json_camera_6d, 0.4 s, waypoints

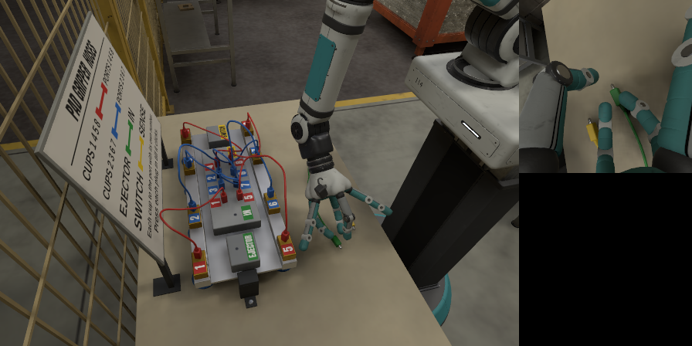R 186 136 725, 29 96 5, -29 4 96, 36, tips 0 -27 147, 111 -36 131, 15 21 146, -15 20 147, -113 -37 129. Base. Camera 668, 1 -69 -73
{"arm": {"position": [0.186, 0.136, 0.725], "rotation": [-0.913, 0.287, -0.291, -0.292, 0.039, 0.956], "gripper": 0.036, "thumb": [0.000, -0.027, 0.147], "index": [0.111, -0.036, 0.131], "middle": [0.015, 0.021, 0.146], "ring": [-0.015, 0.020, 0.147], "little": [-0.113, -0.037, 0.129]}, "base": [0.000, 0.000, 0.000]}

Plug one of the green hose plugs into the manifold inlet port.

{"arm": {"position": [0.187, 0.155, 0.742], "rotation": [-0.905, 0.302, -0.298, -0.306, 0.022, 0.952], "gripper": 0.036, "thumb": [0.000, -0.025, 0.147], "index": [0.113, -0.037, 0.129], "middle": [0.015, 0.020, 0.146], "ring": [-0.014, 0.019, 0.147], "little": [-0.113, -0.037, 0.129]}, "base": [0.000, 0.000, 0.000]}
